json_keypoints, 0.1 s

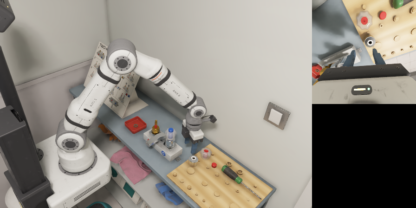R 466 -287 956, -1 1 -100, -37 -93 -1, 52. Base. Camera -249 -807 1873, 54 57 -62, 74 -68 2
{"arm": {"points": [466.7, -288.8, 1076.1, 479.0, -253.7, 956.4, 452.2, -321.0, 955.8]}, "base": [0.0, 0.0, 0.000]}

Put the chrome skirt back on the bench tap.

{"arm": {"points": [469.7, -311.4, 1049.8, 470.9, -274.2, 930.1, 465.6, -346.4, 929.6]}, "base": [0.2, 0.0, 0.000]}
